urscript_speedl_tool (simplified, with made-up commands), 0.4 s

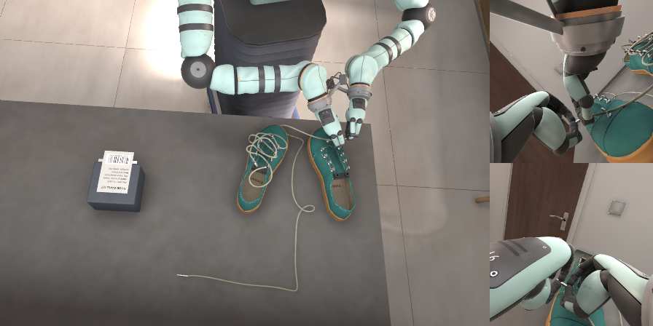R 327 942 466, 54 81 -22, 3 -28 -96, 0, tips 15 31 90, 16 43 91, 5 37 61. L 343 936 470, -8 75 -65, 8 66 75, 0, tips 15 -33 90, 16 -45 92, 5 -37 55. Base. Camera 1014, 6 92 39, 100 -6 0

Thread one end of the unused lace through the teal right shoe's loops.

right: speedl(in_tool([0.000, 0.000, 0.000, 0.00, 0.00, 0.00]), a=5)
right: rq_move(253)
right: set_thumb([-0.001, 0.010, -0.005])
right: set_index([0.000, -0.008, -0.006])
right: set_middle([0.000, 0.000, -0.008])
left: speedl(in_tool([0.000, 0.000, 0.000, 0.00, 0.00, 0.00]), a=5)
left: rq_move(255)
left: set_thumb([0.000, 0.000, 0.000])
left: set_index([0.000, 0.000, 0.000])
left: set_middle([0.000, 0.000, 0.000])
set_base([0.000, 0.000, 0.000])
